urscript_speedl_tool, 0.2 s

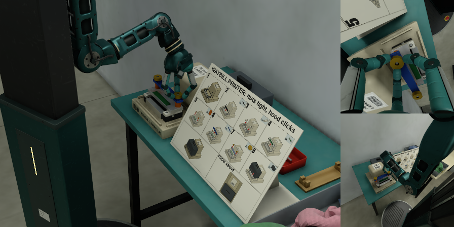R 27 859 1420, -1 100 0, -89 -1 45, 29, tips 0 -25 152, 19 11 152, -19 11 152. Base. Camera 994, 0 55 83, 100 0 0

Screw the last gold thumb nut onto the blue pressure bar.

speedl(in_tool([0.001, 0.002, 0.003, 0.03, 0.01, -1.94]), a=5)
rq_move(203)
set_thumb([0.000, 0.016, 0.005])
set_index([0.014, 0.003, 0.010])
set_middle([-0.014, 0.005, 0.006])
set_base([0.000, 0.000, 0.00])
